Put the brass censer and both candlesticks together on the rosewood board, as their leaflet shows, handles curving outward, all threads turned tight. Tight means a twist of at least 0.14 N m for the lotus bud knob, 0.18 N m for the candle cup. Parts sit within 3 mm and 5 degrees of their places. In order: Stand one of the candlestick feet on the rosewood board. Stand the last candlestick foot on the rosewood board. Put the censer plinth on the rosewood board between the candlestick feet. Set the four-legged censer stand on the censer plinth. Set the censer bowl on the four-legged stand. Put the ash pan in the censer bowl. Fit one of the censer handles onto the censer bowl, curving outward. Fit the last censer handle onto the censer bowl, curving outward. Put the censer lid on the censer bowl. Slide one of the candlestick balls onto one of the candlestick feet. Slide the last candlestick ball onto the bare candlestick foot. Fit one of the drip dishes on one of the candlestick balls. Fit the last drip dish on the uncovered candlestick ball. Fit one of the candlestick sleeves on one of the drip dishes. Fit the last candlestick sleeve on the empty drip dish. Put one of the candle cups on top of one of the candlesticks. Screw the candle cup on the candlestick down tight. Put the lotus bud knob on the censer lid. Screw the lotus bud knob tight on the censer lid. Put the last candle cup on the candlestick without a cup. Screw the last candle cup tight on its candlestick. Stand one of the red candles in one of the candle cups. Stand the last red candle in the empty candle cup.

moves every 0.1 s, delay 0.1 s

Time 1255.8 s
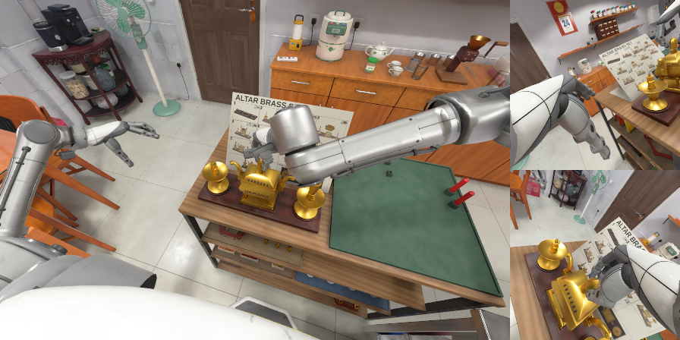C550 R509608347499600500481500598019t516534634i526570634m506567635r489547560e603536309 L410616370544589512445537426104t509510633i525388635m506387635r489387631e372608264

R500499498500555499500t494514495
R500499498500555498500t494514495e445502515
R500500497500552498500t494514495i500497499e443481511
R500498498500543498500t494515496m500491496e449462505
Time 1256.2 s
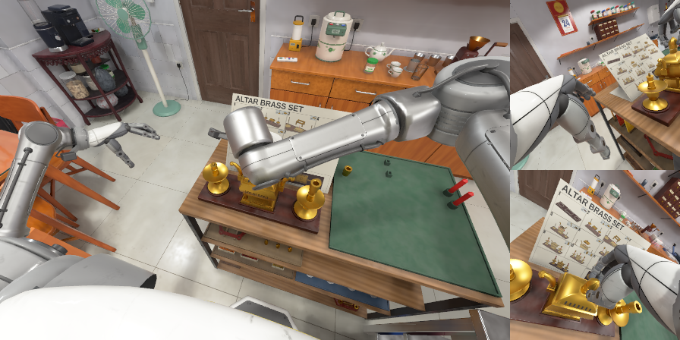C550 R508610347498600500558501582019t516533633i525570634m506566634r489547560e584540316 L410617370544589512445537426104t509510633i525388635m506387635r489387631e373609263

R501498498500533498500t494515496e462468501
R501498498499518499500t494515496
R501498498499506499500t494515496
Rt494514496
